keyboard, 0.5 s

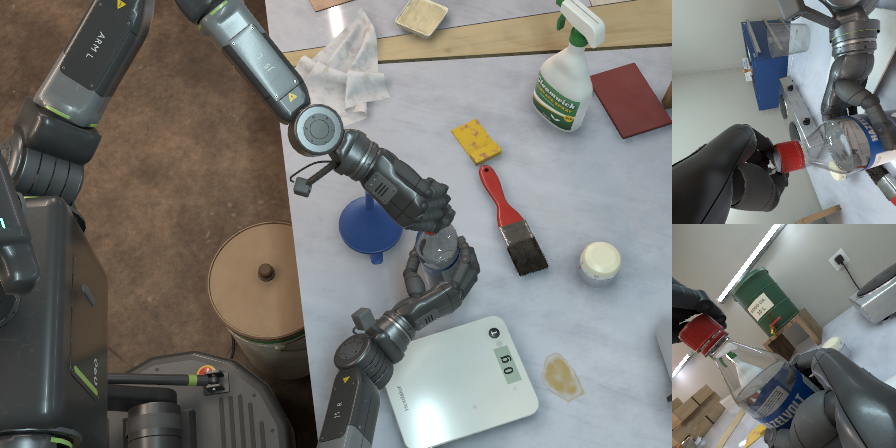R 89 1115 532, 13 8 99, 97 -19 -11, 51, tips 13 15 124, 23 81 125, 5 81 125, -12 82 121, -26 84 109. L 90 991 543, 78 57 26, -32 1 95, 0, tips 16 -57 116, 16 -64 121, 6 -45 63, -10 -42 56, -22 -41 51. Camera 1231, -6 89 46, 100 7 0

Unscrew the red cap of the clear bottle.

R> x15 little 0 -1 0 L> a2 q7 j2 thumb 0 -3 -1 index 2 2 -5
